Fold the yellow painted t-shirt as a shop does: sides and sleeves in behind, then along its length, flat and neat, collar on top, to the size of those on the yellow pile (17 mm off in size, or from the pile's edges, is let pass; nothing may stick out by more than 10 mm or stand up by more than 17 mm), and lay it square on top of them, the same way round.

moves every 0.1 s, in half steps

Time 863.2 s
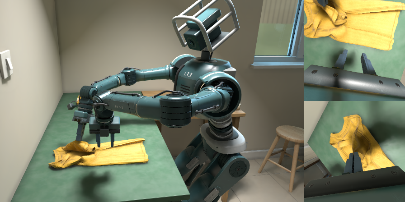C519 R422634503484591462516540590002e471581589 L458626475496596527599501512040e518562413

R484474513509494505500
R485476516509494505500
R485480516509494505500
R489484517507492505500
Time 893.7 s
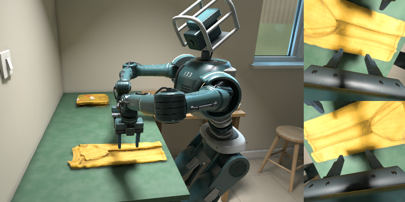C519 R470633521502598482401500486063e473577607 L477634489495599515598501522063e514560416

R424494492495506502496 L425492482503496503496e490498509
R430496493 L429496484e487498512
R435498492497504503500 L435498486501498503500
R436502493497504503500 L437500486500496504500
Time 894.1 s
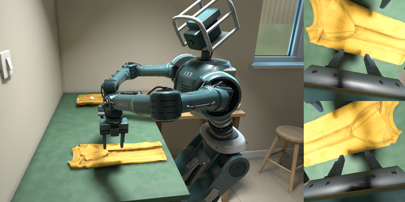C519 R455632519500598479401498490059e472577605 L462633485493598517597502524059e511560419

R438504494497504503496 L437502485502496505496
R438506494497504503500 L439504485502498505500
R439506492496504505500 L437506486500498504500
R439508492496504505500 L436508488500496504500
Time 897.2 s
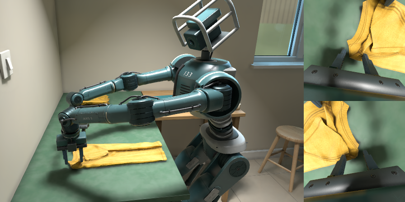C519 R417646514503599483400502496049e473584571 L424648478498599514596498529048e493575443

R502526501 L498526499
R500522500 L500522500e498504506
R498516499 L500516500
R500508500
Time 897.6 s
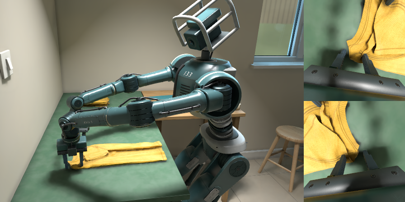C519 R417650514503599483400502496050e474586569 L424652477498599514596498529048e493577444

hold
hold
R500508500500500500495 L500504500500500500496
R500506500
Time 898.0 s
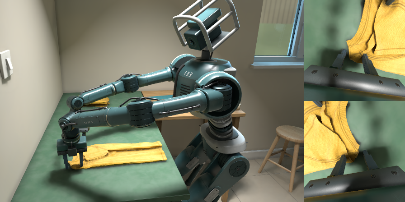C519 R418650514503598483400503496048e474586569 L424653477498599514596498529045e493577445

L498502499
hold
hold
R497506501500500500497 L500502500499500502497
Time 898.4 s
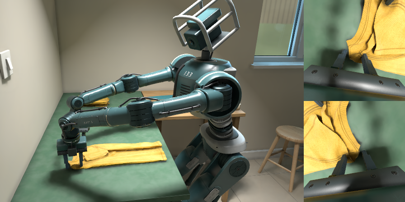C519 R418650514504598483400503496042e474586569 L424653477498599514596498529042e493577445

hold
L498502499500500500500
hold
R497506501501500503496 L497502501500500500496
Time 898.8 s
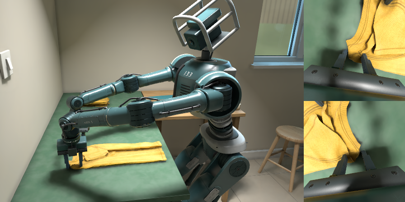C519 R418650514504598483400503495039e474586569 L424652477498599514596498529038e493577444

L498502499
R496506500499500502496 L498504499500500500494
hold
R497506501500500500497 L500502500
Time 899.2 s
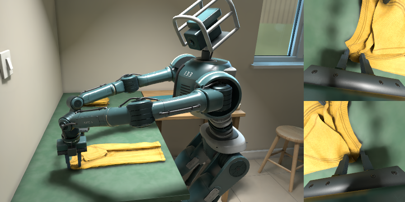C519 R418650513504598483400503495032e474586569 L424653477498599514596498529032e493577445

hold
R497506501502500501497 L498502499500500500497
L498502499500500500496
R497506501499500502500
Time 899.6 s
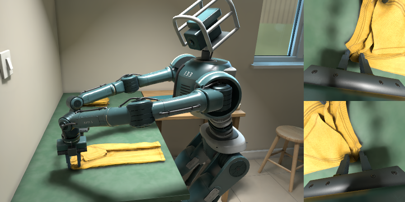C519 R418650513504599484400503495030e475586568 L424652477498599514596498529028e493577445

hold
R497506501499500502497 L500502500500500500497
L500502500500500500496
hold
L498504499500500500503
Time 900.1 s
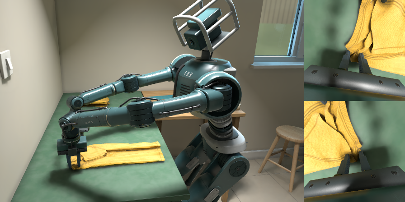C519 R418650513504598483400503495027e474586569 L425652477498599514596498529024e493577444

R497506501500502500495 L498504499500500500497
hold
hold
hold
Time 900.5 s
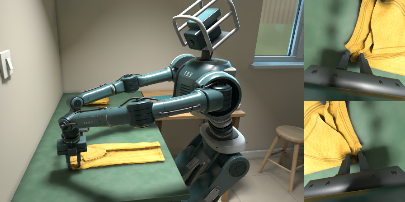C519 R418650513504598483400503496023e474586568 L424652477498599514596498529027e493577444

hold
hold
R499506502502500501497 L498502499498500499497
hold
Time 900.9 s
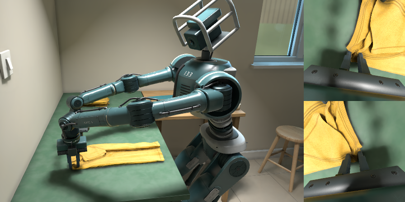C519 R418650514504598483400503496020e474586568 L424652477498599514596498529019e493577445

hold
hold
R497506501499500502494 L499504502499500502496
hold
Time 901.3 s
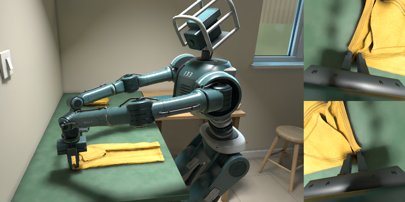C519 R418650513504599483400503495015e474586569 L424652477498599513596498529016e493577445

L500502500500500500500
hold
R499506502500500500497 L498504499500500500496
hold
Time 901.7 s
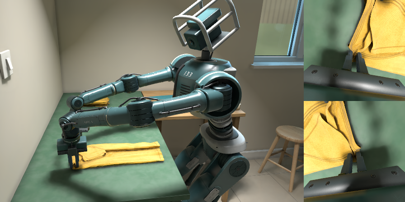C519 R418650513503598483400503495013e474586569 L424652477498599513596498529013e493577445

hold
hold
R497508501500500500495 L500502500500500500495
hold
hold
